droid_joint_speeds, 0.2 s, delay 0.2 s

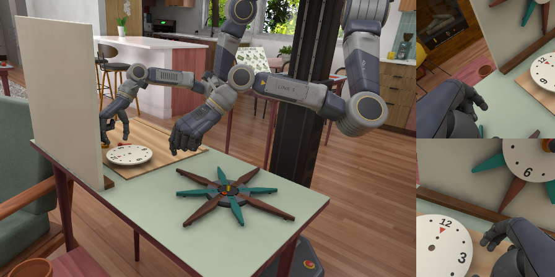R joints 40 19 -15 80 27 -66 -13, 525 -341 832, 3 25 -97, 98 -18 -2, 45, tips 15 17 124, 24 77 125, 6 77 125, -9 40 66, -21 39 59. L joints 25 40 -76 90 23 -62 50, 501 -32 894, -6 -25 -97, -98 22 0, 29, tips 15 -17 125, 15 -77 126, 7 -44 75, -10 -40 66, -22 -39 60. Torso joints 644. Base. Camera 1006 496 1217, -70 -62 -37, -68 73 6

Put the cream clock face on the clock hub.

[0.00, 0.00, 0.00, 0.00, 0.00, 0.00, 0.00, 0.53, 0.000, 0.000, 0.000, 0.000, 0.000, 0.000, 0.000, 0.000, 0.000, 0.000, 0.000, 0.000, 0.000, 0.000, 0.000, -1.19, 0.34, 0.31, -1.08, -0.21, 0.15, 0.82, 0.70, 0.000, 0.000, 0.000, 0.000, 0.000, 0.000, 0.000, 0.000, 0.000, 0.000, 0.000, 0.000, 0.000, 0.000, 0.000, 0.000, 0.000, 0.000, 0.00]
